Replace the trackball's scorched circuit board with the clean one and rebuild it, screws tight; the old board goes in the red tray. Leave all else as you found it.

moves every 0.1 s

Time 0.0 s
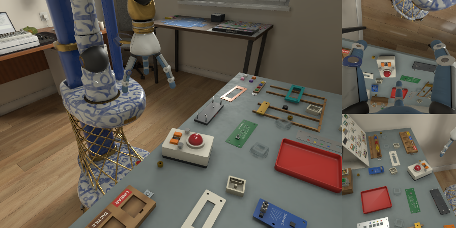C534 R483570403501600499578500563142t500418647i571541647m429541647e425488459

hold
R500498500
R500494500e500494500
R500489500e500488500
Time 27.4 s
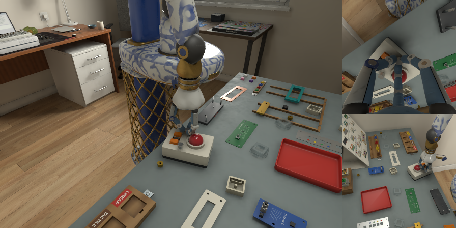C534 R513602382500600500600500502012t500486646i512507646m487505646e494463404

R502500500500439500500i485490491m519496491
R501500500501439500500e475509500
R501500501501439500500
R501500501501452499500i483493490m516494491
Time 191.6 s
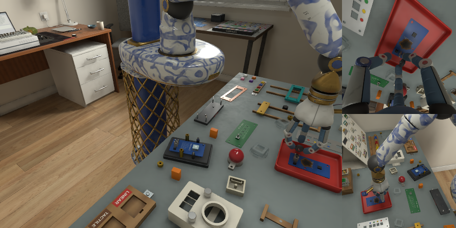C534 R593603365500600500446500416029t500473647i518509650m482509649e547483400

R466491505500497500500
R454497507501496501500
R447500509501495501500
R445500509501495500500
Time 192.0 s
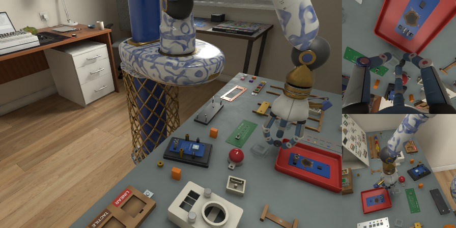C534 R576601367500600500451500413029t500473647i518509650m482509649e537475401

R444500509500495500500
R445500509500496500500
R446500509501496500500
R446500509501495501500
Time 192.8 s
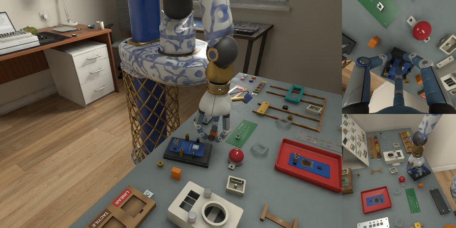C534 R529601374501600500464500407029t500473647i518509650m482509649e509464402

R448500509500496501500
R451500508501496501500
R461500506501497500500
R473500504500498500500
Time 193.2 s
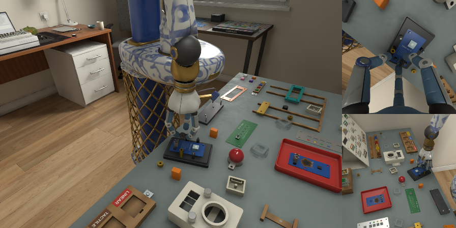C534 R510601377500600500469500405029t500473647i518509650m482509649e496463405

R486500502
hold
hold
hold
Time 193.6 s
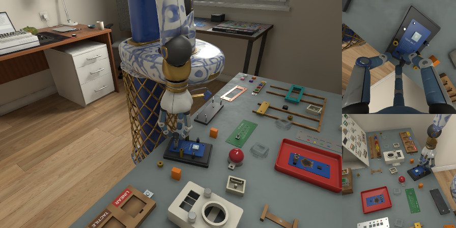C534 R505601377500600500470500404029t500473647i518509650m482509649e494463405

R500506498501499500500
R500511497
R500511497501500500500
R500508499
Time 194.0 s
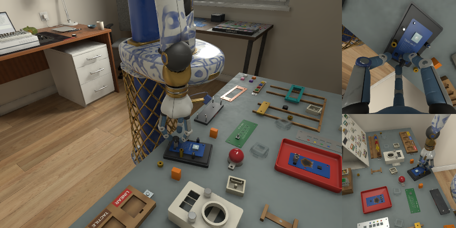C534 R505604376500600501471501404029t500473647i518509650m482509649e494466402

R500507500
R500507500
hold
R500501500
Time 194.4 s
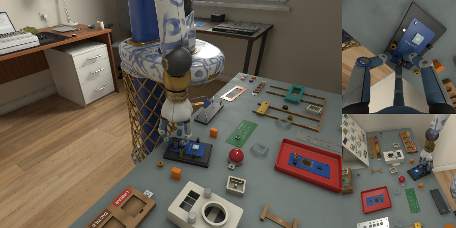C534 R505607376500600501471501404029t500473647i518509650m482509649e495468400

hold
hold
Ri499500500m501500500
Ri501500500m501500500
Rt500499500m499501500
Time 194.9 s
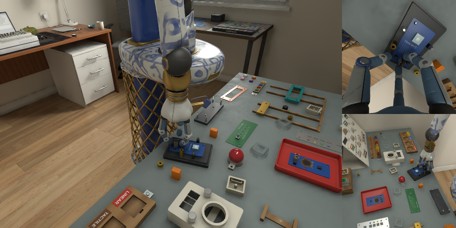C534 R505607376500600501471501404029t500473647i518509650m482509649e495468400

Rt500498500i502501500m498501500
Rt500497500i502502500
Rt500496500i503502500m497502500
Rt500496500i506504498m493505499
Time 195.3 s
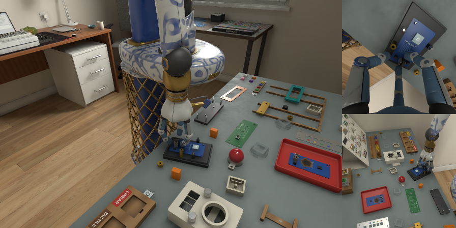C534 R505607376500600501471501404036t500469647i521511650m479511649e495468400

Rt500498500i506504498m495504498
Rt500501500i503503498m497502498
R500499500t500503500
R500492500t500504500
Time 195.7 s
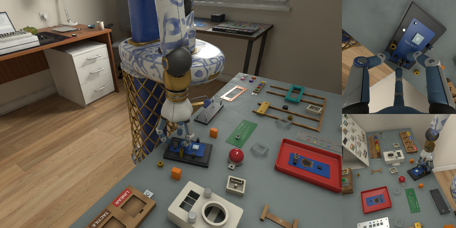C534 R505607376500600501471501404042t500469647i524514647m476514647e495468400

R501482501t500504500
R508477505500501500500m501500500
R519478510500504500500t500501500e507483516
R531487515500507500500
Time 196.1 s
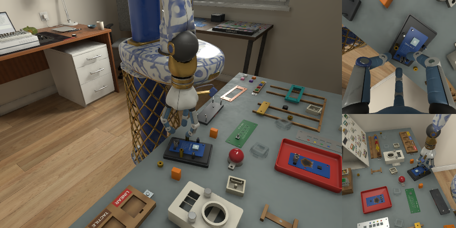C534 R510598379500600501467501406039t500473647i524514647m476514647e496461406

R539497520500508500500
R544503522500509500500
R545505522500509500500
R543507521500509500500
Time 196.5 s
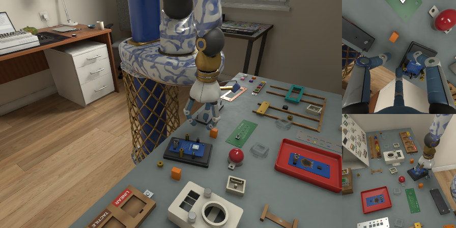C534 R528600389500600500456500410039t500472647i524514647m476514647e512459408

R540508520500508500500
R529512515499506500500
R515516508
R505513503500501500500
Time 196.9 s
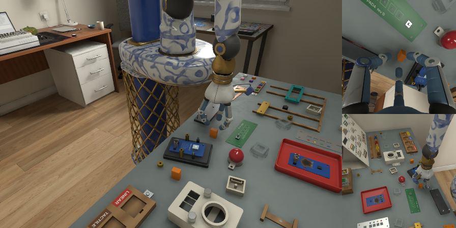C534 R538604394500600500449500414039t500472647i524514647m476514647e528462408

hold
hold
hold
R499507499500501500500
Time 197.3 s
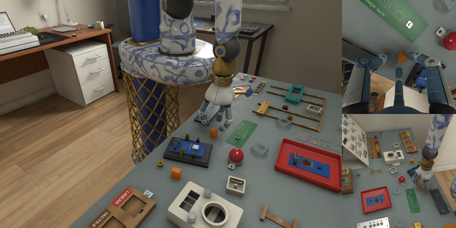C534 R539606394500600500449500414039t500472647i524514647m476514647e529463407

R499513500500502500500
R499514500500502500500
R500511500
R500507500
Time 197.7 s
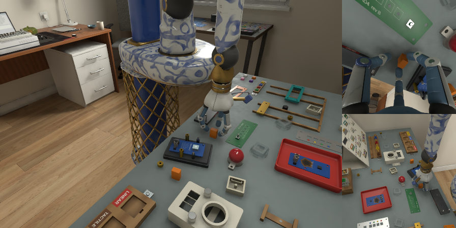C534 R538612394500600500447500415039t500472647i524514647m476514647e533468404

hold
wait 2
Ri497499501m502499501
hold
Rm502499501
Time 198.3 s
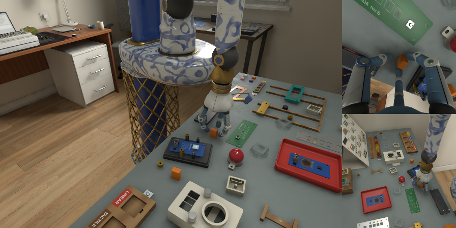C534 R539612394500600500447500415038t500472647i523514648m477513647e533469404

Ri498498501m502499501
Ri498498501m503499501
Ri498498501m503498501
Ri497499500
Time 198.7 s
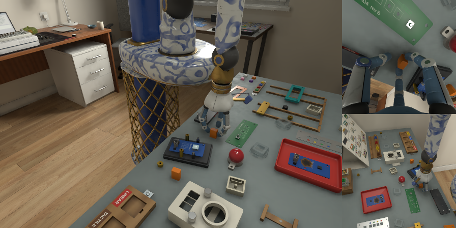C534 R538612394500600500447500415033t500473647i520511649m480512649e533469404

Ri497499500m502498500
Ri497499500m503498500
hold
Ri497499500
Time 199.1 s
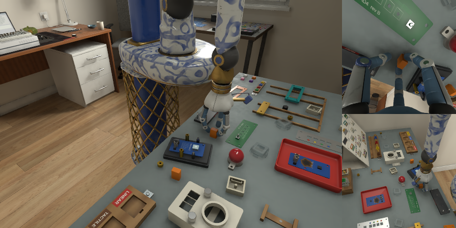C534 R538612394500600500447500415031t500473647i519511650m481510649e533468404

Rm503500500
R500499500i497499500m504501500
R500494500
R500488500i496499500m504500500
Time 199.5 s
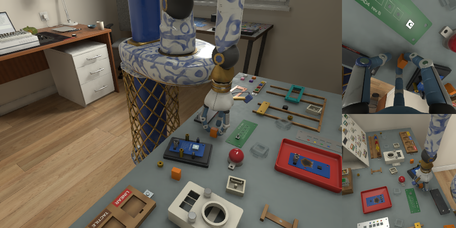C534 R539610394500600500447500415031t500473647i519511651m482511650e532468404

R500482500
R499479500
R497478499500499500500
R492479497500498500500
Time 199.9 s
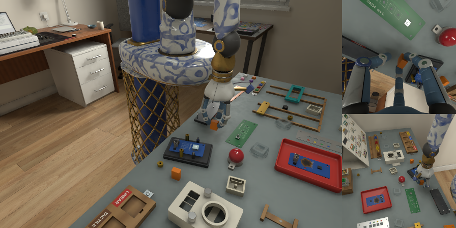C534 R538601394500600500448500415031t500473647i519510651m482511651e527461410

R480483492501495500500
R466487487501492500500
R458493484500491500500e455497497
R455498483500490500500e455501495
